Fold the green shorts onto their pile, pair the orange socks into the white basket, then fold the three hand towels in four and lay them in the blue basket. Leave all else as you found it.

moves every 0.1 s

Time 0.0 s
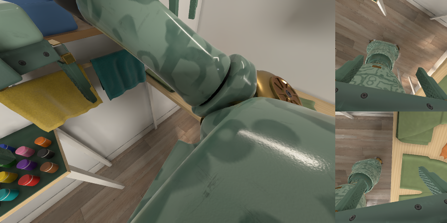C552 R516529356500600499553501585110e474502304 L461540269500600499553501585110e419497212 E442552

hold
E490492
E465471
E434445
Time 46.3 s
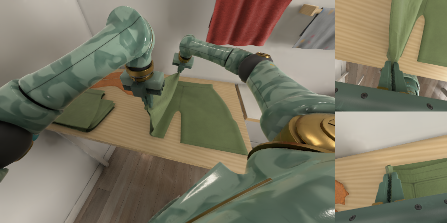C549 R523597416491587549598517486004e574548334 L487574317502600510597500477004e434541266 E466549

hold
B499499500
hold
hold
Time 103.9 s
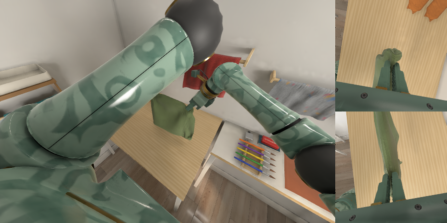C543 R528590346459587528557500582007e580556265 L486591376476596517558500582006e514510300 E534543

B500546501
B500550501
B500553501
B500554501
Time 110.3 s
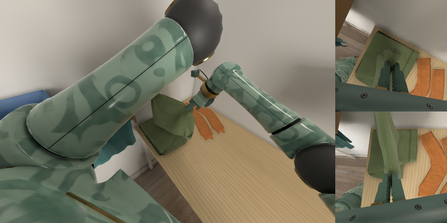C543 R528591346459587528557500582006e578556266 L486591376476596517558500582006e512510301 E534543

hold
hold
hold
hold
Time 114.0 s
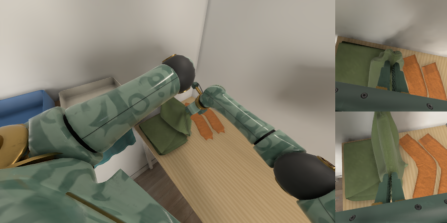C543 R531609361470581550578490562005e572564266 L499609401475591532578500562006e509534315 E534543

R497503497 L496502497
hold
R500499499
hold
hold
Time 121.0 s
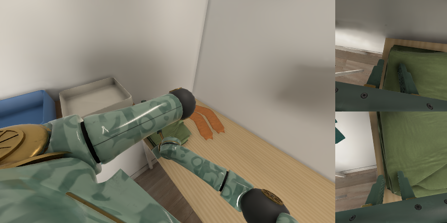C543 R491648329471582550578490562028e560590255 L460647370450586513574534558030e512555311 E534543

R503486494500500500503 L501487495e504487498
R505483493 L504484495
R505483493 L504483495
R505485493 L504484496501500499500
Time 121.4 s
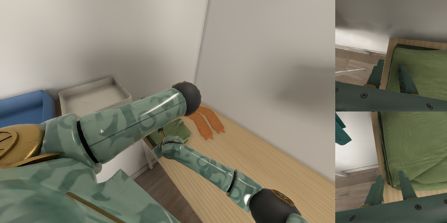C543 R493641326471582550578490562031e565590255 L461639367450586512573535558030e514549310 E534543

R506487494 L504486497502500498500
R507489494 L504488497502500498500
R507489495 L505488497501500498500
R509489495 L506488497501500498500
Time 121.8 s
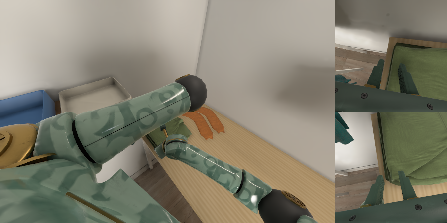C543 R496636324471582550578490562031e569589254 L464634366453587514575531559030e516543308 E534543

R509489496 L506488498502500498500e502486497
R511490497 L507488498502499497500e499482500
R511490497 L508489498502499497500e499481499
R512490497 L508489499502500498500e499484499
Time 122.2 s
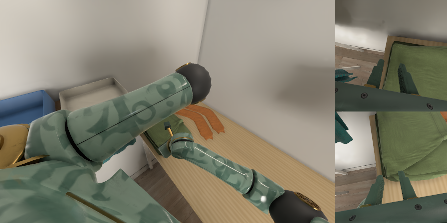C543 R501632322471582550578490562031e575587253 L466630366455588516575527560030e517536307 E534543

R513490498 L509489499502500498500e500485497
R515491499 L509489499502500498500e499485498
R515492498501500501500 L509489500501500498500e498485499
R516492499 L510490500501500497500e499486498
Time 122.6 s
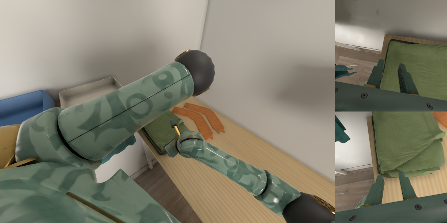C543 R508627322471581550578490562031e581586252 L471625366459589519576523561030e517529305 E534543

R517492500 L511490500502500497500e499486496
R518492500 L511490500502500498500e499487496
R519493500 L511491501502500498500e499489497
R520494500 L512491501502500498500e499488496
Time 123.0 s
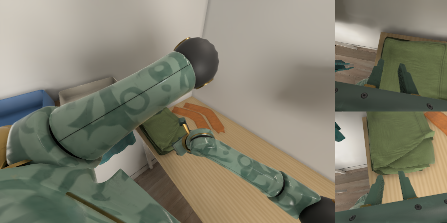C543 R515624322471581550578490562031e587584250 L475621366461590521577519561030e516523304 E534543

R519494501 L512491501502500497500e498488497
R519496500 L511493501502500497500e498491498
R519496501 L511493501e498491498
R516497501 L510494501501500499500e499492497
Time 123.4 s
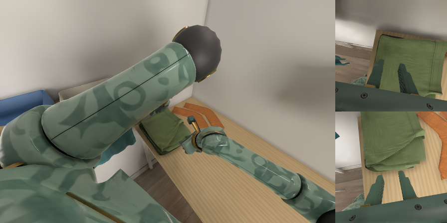C543 R524622322470581551578490562031e594582247 L481618366464590524577514562030e515519302 E534543

R513498501 L509495501501500498500e499494498
R510498501 L506497501e499496499
R508499501 L504498501501500499500e500498499
L502499500e500499499
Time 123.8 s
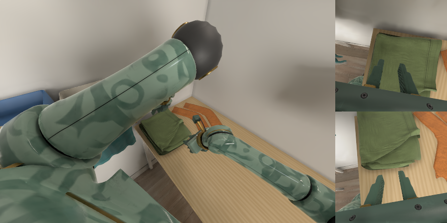C543 R528622323471581551578490562031e596581246 L484617367466591525578512562030e515517302 E534543

Le500500500
R500499499
hold
R500499500 L501500500
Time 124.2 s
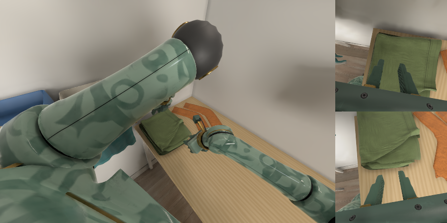C543 R529622323471581551578490562031e597581246 L484617367466591525578512562030e515517302 E534543

R503497503500501500500 L503497503500501500500
R508495506500502501500 L505495508500502500500
R513492510501504501500 L509492513501504499500
R516489513501505501503 L512490517501505499504
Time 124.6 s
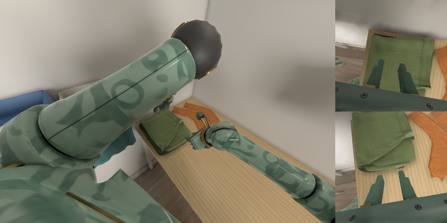C543 R533619326472580552581490558031e598580246 L487615371468591527580511559030e515517302 E534543

R521486517500507502500 L515487521501506499500
R525483520500508502500 L518485525501507498503e493496507
R528481523501509502500 L521483529502509498500
R529481525501509502505 L522482531502509498500
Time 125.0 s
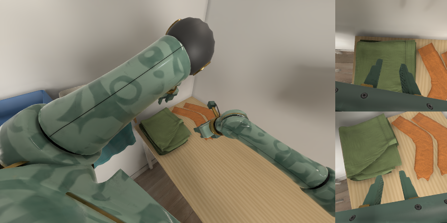C543 R542613334475580555587493549034e600575247 L494609381473591531586508550036e513517305 E534543

R530480525501510503500 L522481531502509498500
R531479525501510503500 L522481531502509498505e495507510
R531480524501510502500 L523481531502510498500e495509510
R530480524501510502504 L522482530502510498500e494511512
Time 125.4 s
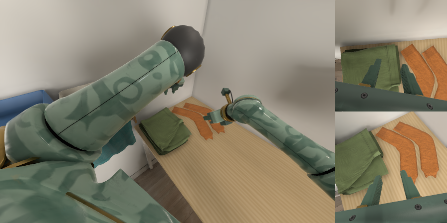C543 R557604346481578560594496534043e600570250 L505600397481591537593504536041e510520310 E534543

R528481523501509502500 L521483529502509498500e493513513
R526482521501508502500 L519485526502508498503e492513514
R523484518501508502500 L517485523502507498500e492512512
R518488514501506501500e497495503 L513489518501505498500e492514512
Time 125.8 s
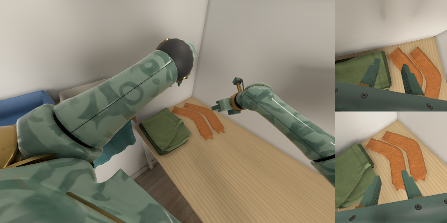C543 R568597355486577562597499523043e598564253 L513594408488590541597501526044e507526316 E534543

R513490511501504501500e498492505 L510491514501504498500e493511510
R510493508500503501503 L507494510501503499500
R506496504500502500500 L504496505
R501498500
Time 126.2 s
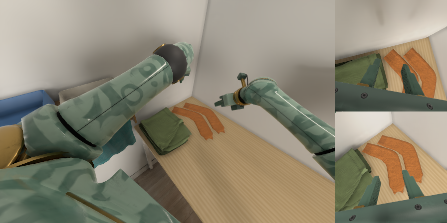C543 R572594358488577563598500519046e597561255 L516592412490590542597500523044e504529319 E534543

L500499499
hold
hold
hold
B501502495
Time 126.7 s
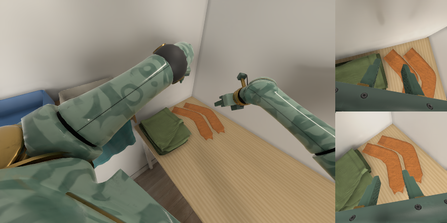C543 R572594358488577563598500519046e597561255 L516592412490590542597500523044e504529319 E534543

B502507480
B504514463
B506519452
B506519451
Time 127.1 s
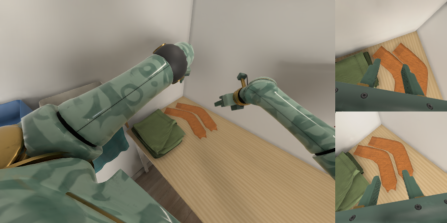C543 R572594358488577563598500519046e597561256 L516592412490590542597500523044e503529318 E534543

B504515462
B502507481
hold
hold
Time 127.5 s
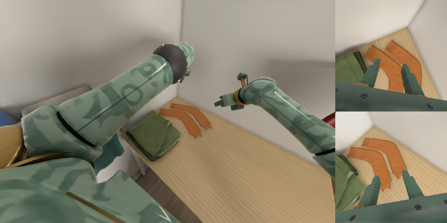C543 R572594358488577563598500519046e597561255 L516592412490590542597500523044e504529319 E534543

hold
hold
R500500500 L499501500
R500504499e500508501 L500505499e505510498
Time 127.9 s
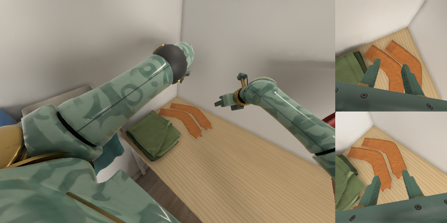C543 R572594358488577563598500519046e597561255 L516592412490590542597500523044e504529319 E534543

R500511499e500517501 L500511499e509520497
R500517500e501523502 L501517499e511527497
R500521501e501526502 L501522500499500500500e511530498
R499526500e501530502 L499527500e511533499
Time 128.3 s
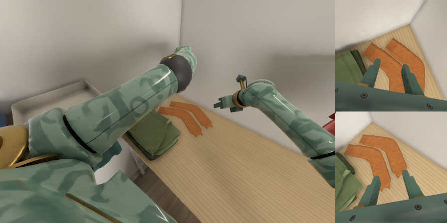C543 R571596357488577563598500519046e596565254 L515593410490590542597500523044e507534317 E534543

R500524500500500500500e502528502 L500525500e511530498
R500521499e503526502 L500522499500500501500e510527498
R500518499e504523502 L500518499e509523498
R500519500e504523503 L499519499e509523499
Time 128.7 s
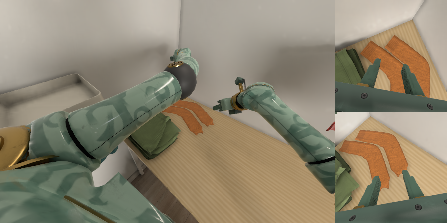C543 R569597354488577563598500519046e596567252 L513595408490590542597501523044e510536313 E534543

R500519500e504524503 L499519500e509523499
R500519500e504524503 L500520500e509524499
R500518499e505523503 L500518500e509524499
R499519499500500501500e505524503 L499519499e509525499
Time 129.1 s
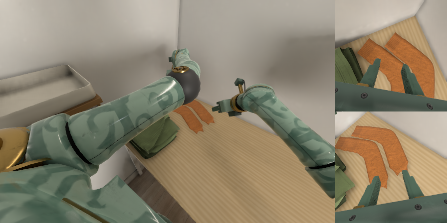C543 R567597351488577563598500519046e596568250 L511595405490590542597501523044e512538310 E534543

R499518500e504524503 L499518499e509524500
R500519500e504523503 L500519500e508521500
R500519499e505523503 L499518500e507513501
R500518499e505523504 L499517500e506505502
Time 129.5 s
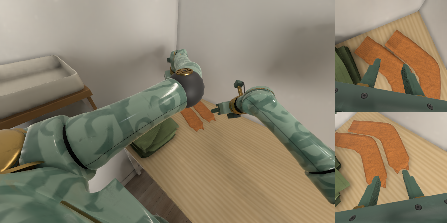C543 R565597348487577563598501519046e596570248 L509595402490590542597501523044e513538306 E534543

R499517499e505524504 L500517500e505500502
R500518500e505524504 L500518500e504499503
R500518500e505524504 L500517499e504500502
R499516499e505523504 L500515499e504501502
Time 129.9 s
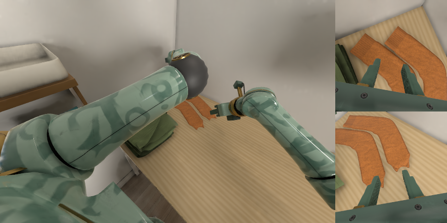C543 R562596345487577563598501519046e596571246 L506594398490590542597501523044e513529304 E534543

R499512499e506521505 L500511499501500499500e504502501
R499506499e505515504 L499505499e503501500
R499501499501500499500 Le501499500
R499498499
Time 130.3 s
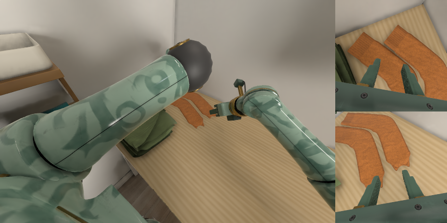C543 R561593342488576563598500519046e596573245 L505591396490590542597500522044e513524301 E534543

R499499499500500500500
hold
hold
R500501502 L501501502
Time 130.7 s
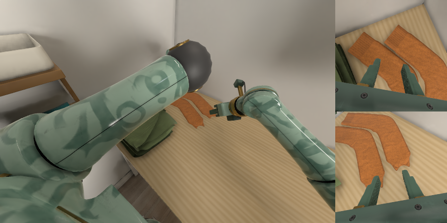C543 R561593342488576563598500519046e596573245 L505591396490590542597500523044e513524302 E534543

R501501505 L501501505501500500500
R502502509 L502503508
R502504511 L503504510502500501500
R502505514 L504506513503500501500
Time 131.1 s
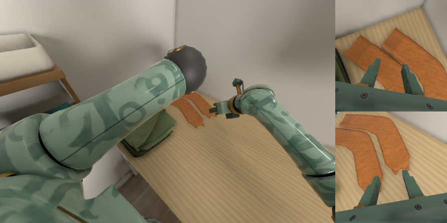C543 R562595347487577563598500519046e594572247 L506593400489589544597500523044e512527304 E534543

R503506516 L504508515503500501500
R503508517 L504509516504501500500
R503509517 L503510517504501500500
R503510516 L504511516504500501500
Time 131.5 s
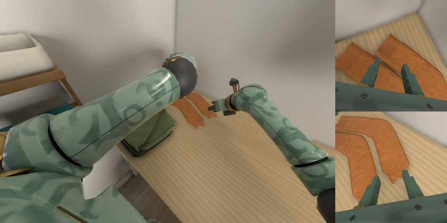C543 R563599355487577563598500519046e589571251 L508597408489587549598500522044e509533309 E534543

R503511515 L503512514504500501497
R502511514 L503512512504500500500
R502511513 L502512512504500500497
R501512511 L501513511503501501500
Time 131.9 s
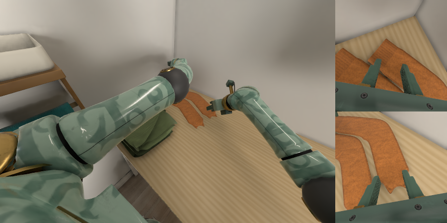C543 R564603360487576563598500519046e583569255 L509602413488584553597500522041e506541313 E534543

R501514510 L501515509503501500500
R501514509 L501515507502500500500
R501513507 L500514505
R500512505 L500513504
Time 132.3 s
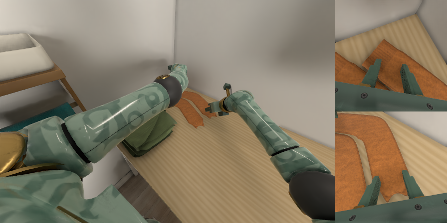C543 R565610365487576563598500519046e578569258 L509609416487583555598501522041e502547316 E534543

R499511504 L500511503
R500509502 L500508502
R500506501 L499506501
hold
